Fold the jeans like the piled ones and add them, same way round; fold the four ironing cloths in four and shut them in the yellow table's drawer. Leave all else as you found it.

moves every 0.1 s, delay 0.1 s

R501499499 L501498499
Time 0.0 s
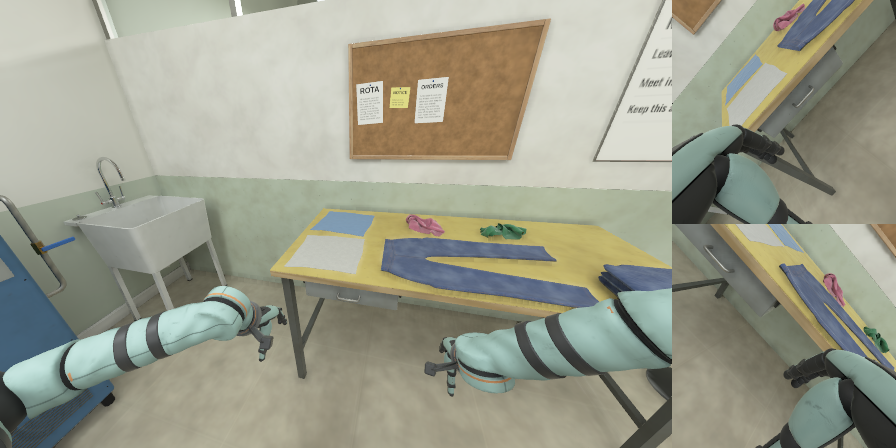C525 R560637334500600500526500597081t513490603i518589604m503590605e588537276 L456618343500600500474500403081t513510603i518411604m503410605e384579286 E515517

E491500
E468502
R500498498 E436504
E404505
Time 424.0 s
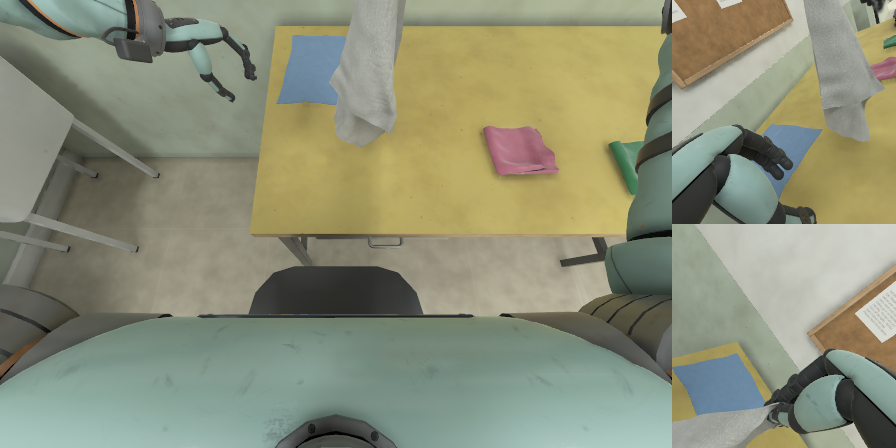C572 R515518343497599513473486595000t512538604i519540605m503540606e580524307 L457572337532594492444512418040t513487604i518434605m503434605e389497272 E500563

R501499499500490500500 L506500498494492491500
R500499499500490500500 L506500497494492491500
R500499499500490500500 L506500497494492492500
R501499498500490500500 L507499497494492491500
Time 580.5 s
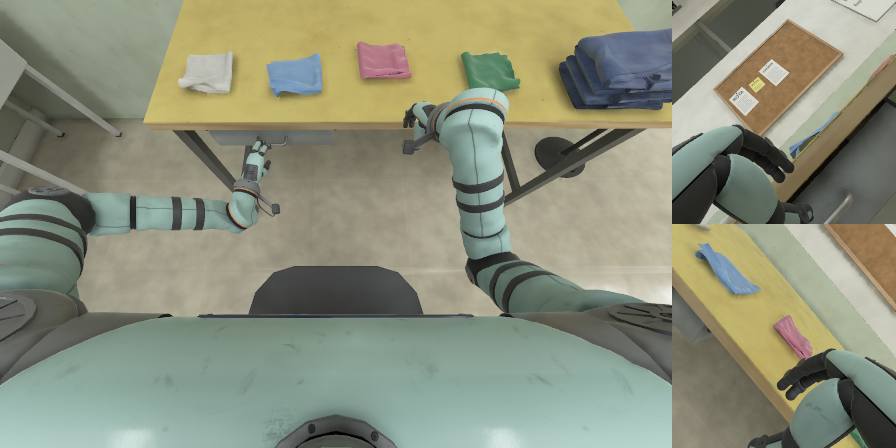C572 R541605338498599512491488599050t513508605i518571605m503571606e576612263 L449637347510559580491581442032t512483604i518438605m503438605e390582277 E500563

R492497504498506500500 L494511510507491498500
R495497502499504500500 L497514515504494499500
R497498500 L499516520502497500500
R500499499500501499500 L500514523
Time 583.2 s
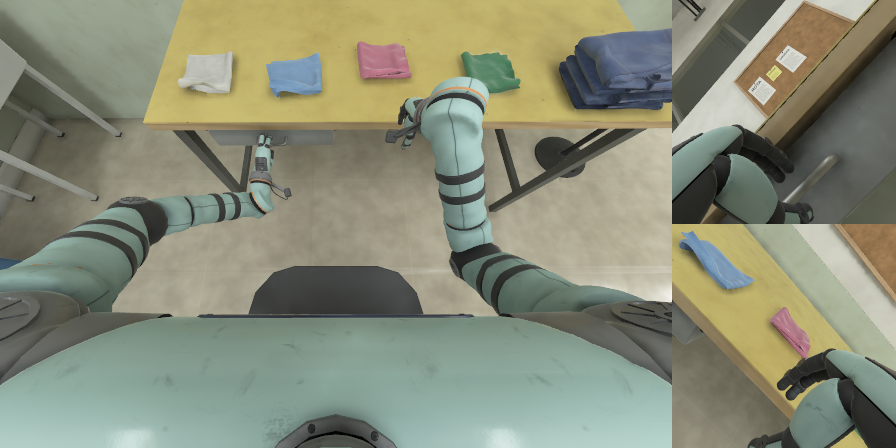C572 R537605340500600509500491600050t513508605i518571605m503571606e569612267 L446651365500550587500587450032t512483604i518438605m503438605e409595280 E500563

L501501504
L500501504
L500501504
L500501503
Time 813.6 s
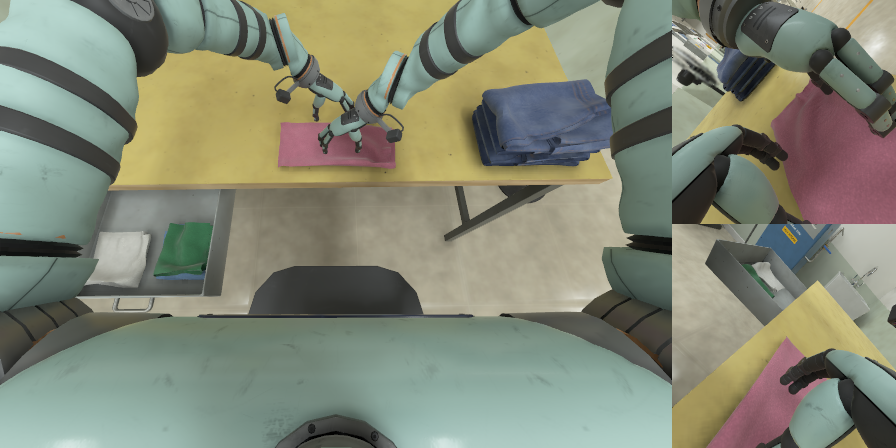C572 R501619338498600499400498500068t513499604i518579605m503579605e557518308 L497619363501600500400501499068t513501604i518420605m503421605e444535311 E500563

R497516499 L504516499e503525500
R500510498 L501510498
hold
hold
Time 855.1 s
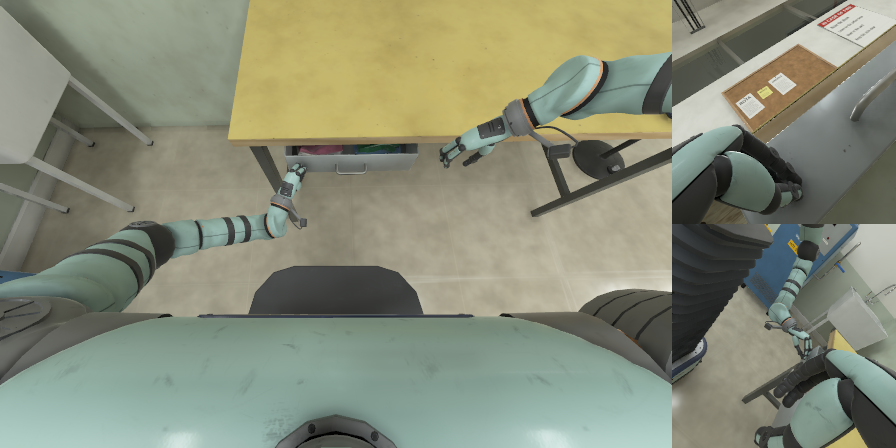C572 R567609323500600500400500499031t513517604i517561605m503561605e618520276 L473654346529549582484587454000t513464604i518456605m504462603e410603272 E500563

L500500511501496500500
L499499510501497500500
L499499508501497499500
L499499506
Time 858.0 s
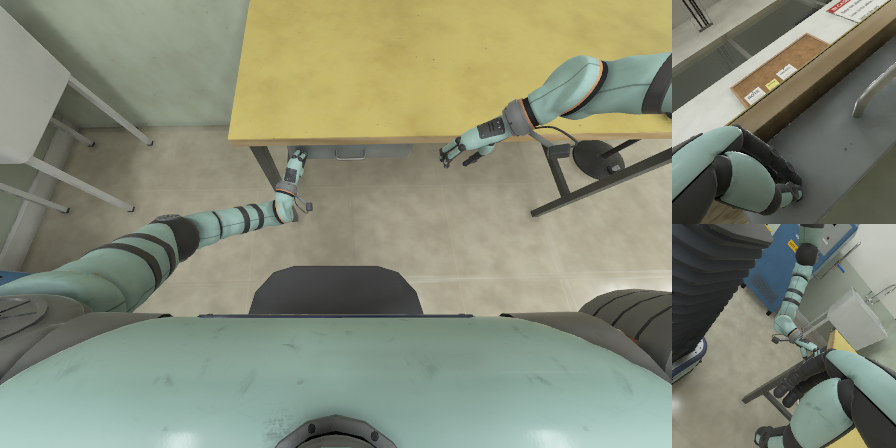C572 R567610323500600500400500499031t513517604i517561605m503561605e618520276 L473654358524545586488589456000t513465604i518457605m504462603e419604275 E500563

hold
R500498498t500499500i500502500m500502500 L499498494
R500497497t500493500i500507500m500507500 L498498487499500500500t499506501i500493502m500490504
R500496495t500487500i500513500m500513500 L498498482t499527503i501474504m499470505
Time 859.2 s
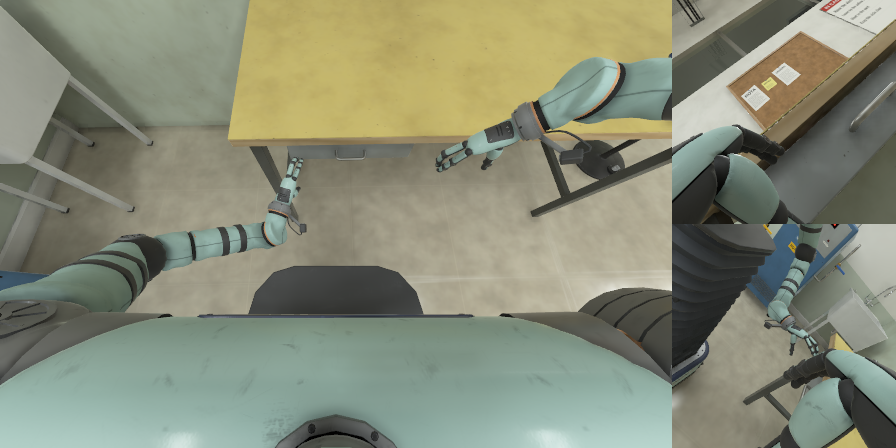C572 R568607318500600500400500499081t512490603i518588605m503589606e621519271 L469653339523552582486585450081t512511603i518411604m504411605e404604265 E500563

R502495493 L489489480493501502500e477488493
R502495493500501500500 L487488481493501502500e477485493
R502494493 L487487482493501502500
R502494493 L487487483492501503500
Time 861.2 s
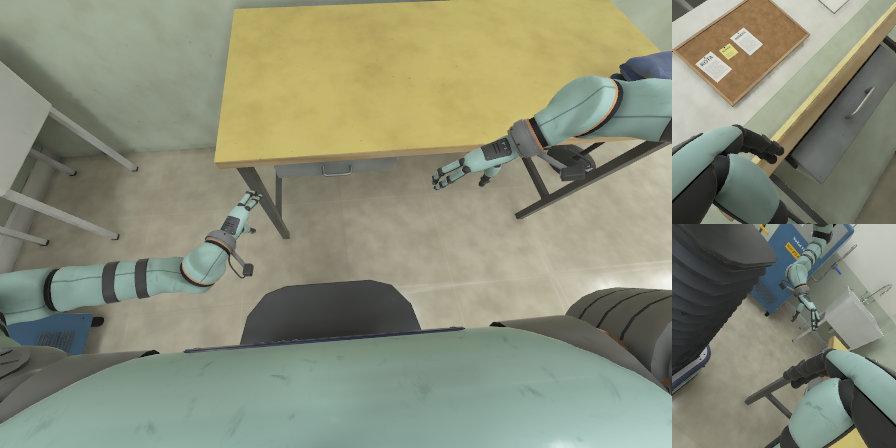C567 R563604316500600500400500491081t512489603i518588605m503589605e622521272 L442639309513582555481557420081t512511603i518411604m504411605e373578242 E493558

E385410
E394417
E420438
hold
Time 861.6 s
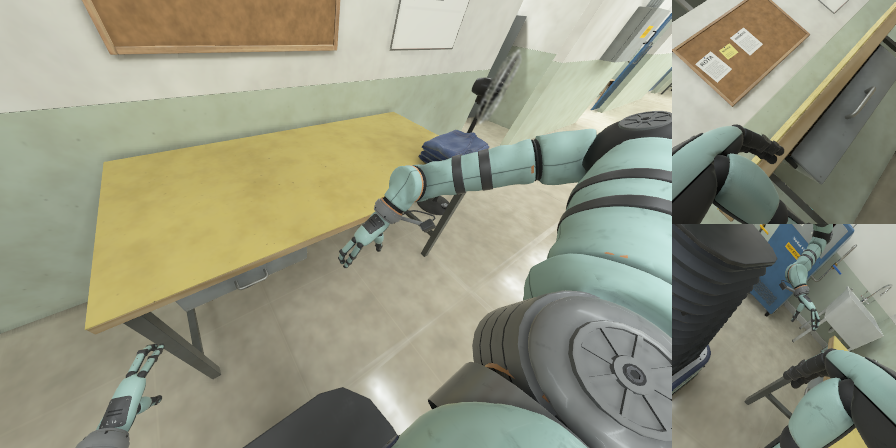C544 R518611331500600500415500447081t512489603i518588605m503589605e591529318 L414646270486582555520557420081t512511603i518411604m504411605e382586179 E466536

hold
hold
hold
hold
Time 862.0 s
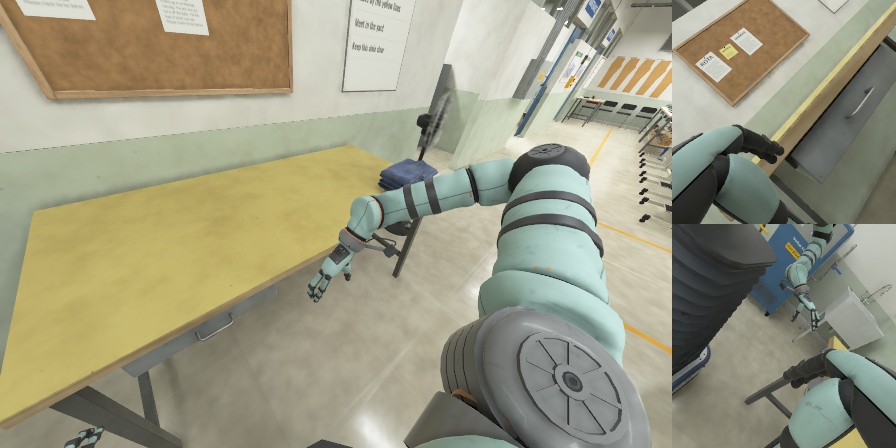C538 R507613331500600500421500438081t512489603i518588605m503589605e581531326 L410648260480582553528557423081t512511603i518411604m504411605e388588166 E460532

hold
hold
hold
hold
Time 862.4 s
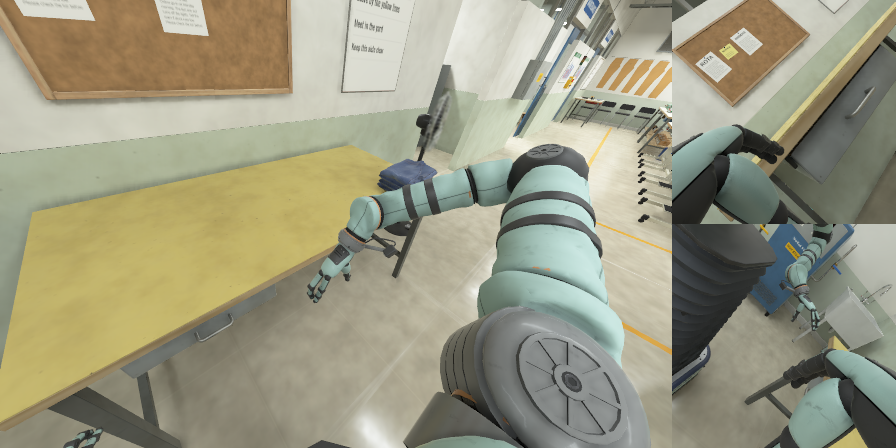C538 R506613331500600500421500438081t512489603i518588605m503589605e581531327 L410648259480582553528557423081t512511603i518411604m504411605e388588166 E460532

hold
hold
hold
hold
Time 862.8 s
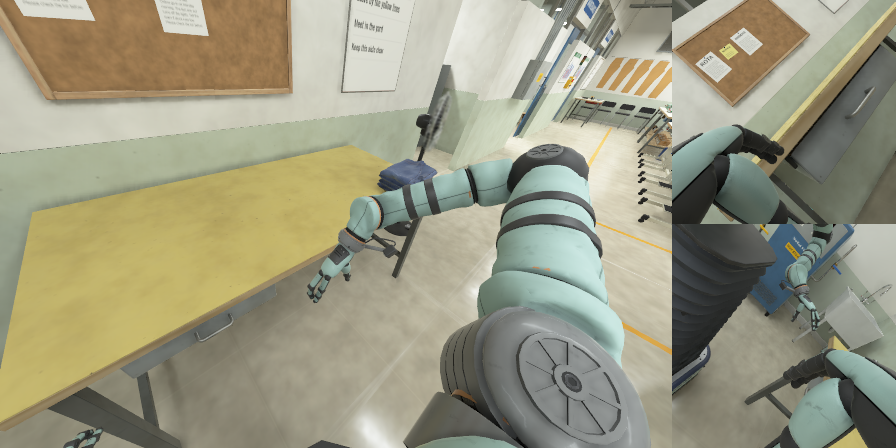C538 R506613331500600500421500438081t512489603i518588605m503589605e581531327 L410648259480582553528557423081t512511603i518411604m504411605e388588166 E460532

done
